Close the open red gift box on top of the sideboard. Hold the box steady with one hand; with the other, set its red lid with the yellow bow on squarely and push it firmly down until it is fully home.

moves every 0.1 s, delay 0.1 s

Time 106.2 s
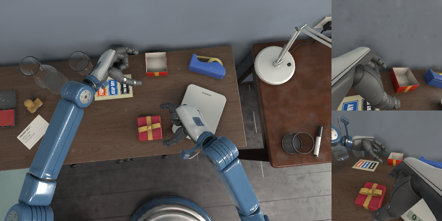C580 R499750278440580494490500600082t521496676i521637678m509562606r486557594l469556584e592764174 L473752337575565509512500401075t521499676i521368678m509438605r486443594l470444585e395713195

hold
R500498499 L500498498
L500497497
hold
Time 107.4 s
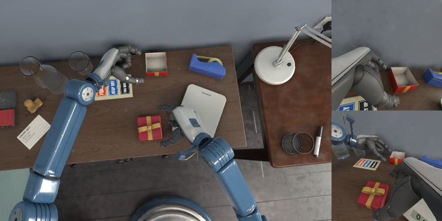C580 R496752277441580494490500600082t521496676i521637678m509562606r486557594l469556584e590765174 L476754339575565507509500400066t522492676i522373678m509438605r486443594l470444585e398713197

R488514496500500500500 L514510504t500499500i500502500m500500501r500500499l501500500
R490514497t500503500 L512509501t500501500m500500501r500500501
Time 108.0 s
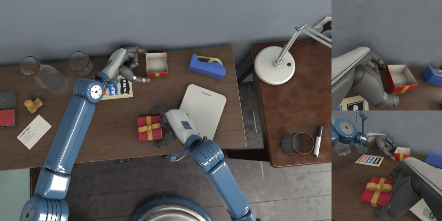C580 R490760275441580494490500599073t522503677i521631678m509562606r486557594l469556584e587767170 L482760341576565506508501400063t521491676i522375678m509438606r486443594l470445585e406715200

Rt500502500i500496500
Rt501505501i501493501m500500497r500500498l501500498
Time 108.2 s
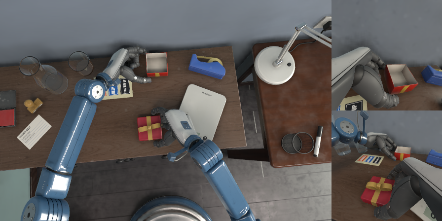C580 R490761275441580494490500600069t521505676i521629678m509562606r486557594l469556584e587767169 L483760341576565506508501400063t521491676i522375678m509438606r486443594l470445585e406715200

Rt500501500i500498500m501500500r500500499l501500500
Rt500501500i500499500m500500501r500500501 Lt500497500i500502500
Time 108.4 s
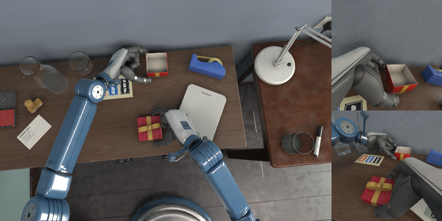C580 R490761275441580494490500600065t521507677i522625678m509562604r486557593l470556583e587767169 L483760341576565506508501400063t521491676i522375678m509438606r486443594l470445585e406715200

Rt500503500i500497500r500500501 Lt500494500i500505500
Rt500504500i500495500 Lt500494500
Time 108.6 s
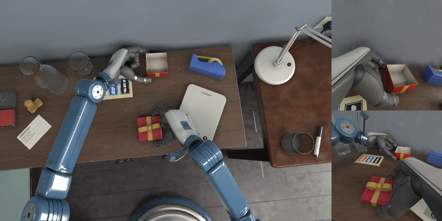C580 R490761275441580494490500600065t521507677i521625678m509562606r486557594l470556584e587767169 L483760341576565506508501400061t522490676i522376678m509438606r486443594l470445585e406715200

Rt500504500 Lt500495500i500505500
Rt500501500i500499500 Lt500495500i500505500
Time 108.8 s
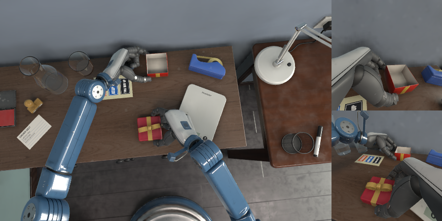C580 R490761275441580494490500600062t521509677i521623678m509562606r486557594l470556584e587767169 L483760341576565506508501400055t522486676i522380678m509438606r486443594l470445585e406715200

Rt500504500i500497500m500500498r500500498l500500499 Lt500498500i500502500
Rt500508500i500492500m500499495r500500496l500500496 Lt500494500i500505500m500500497r500500498l500500498
Rt501509500i501491500r500500496l501500496 Lt500490500i500509500m500501495r500500496l501500496
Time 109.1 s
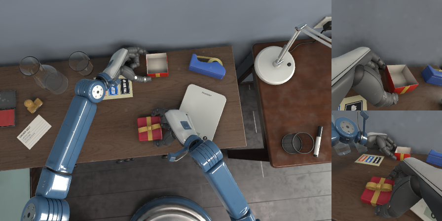C580 R490761275441580494490500600061t521510677i521623678m509562605r486557593l470556584e587767169 L483760341576565506508501400055t522485676i522380678m509438606r486443594l470445585e406715200

Rt501511500i501489500m500500495r500500496l501501496 Li500510500r500500496l501499496
Rm501500495r500500496l501501496 Lt501489500i501511500m500500495r500500496l501499496
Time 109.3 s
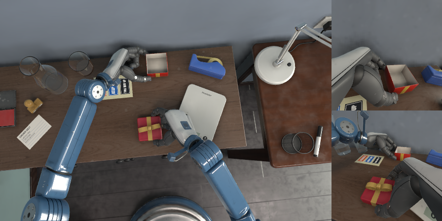C580 R490761275441580494490500600060t521511677i521622678m509561601r486557590l470556581e587767169 L483760341576565506508501400053t521484677i521381678m509439602r486443591l470444582e406715200

Rt500511500m501500496r500500496 Lm501500495r500500496l501499496
Rm500500496r500501496l500501497 Lt500489499m501500496r500499496
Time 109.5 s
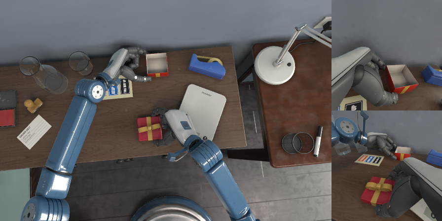C580 R490761275441580494490500600059t521511677i522621678m509561597r486557587l470557578e587767169 L483760341576565506508501400053t522484677i521381678m509439599r486443589l470444579e406715200

Rm500500496r500501496l500501497 Lm500500496r500499496l500499497
Rm500500496r500501496l500501497 Lt500490499m500500496r500499496l500499497
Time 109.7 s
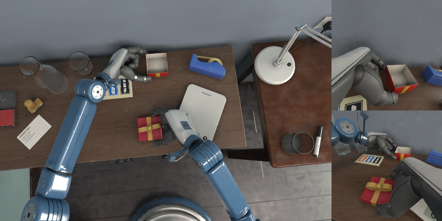C580 R490761275441580494490500600059t521511677i522621678m509561595r486557585l470558576e587767169 L483760341576565506508501400053t522484677i522381678m509439596r486443586l470443577e406715200

R500496500m500501496r499501497l500501497 Lm500500496r500499496l500499497
R500492501 Lm500499496r499499496l500499497
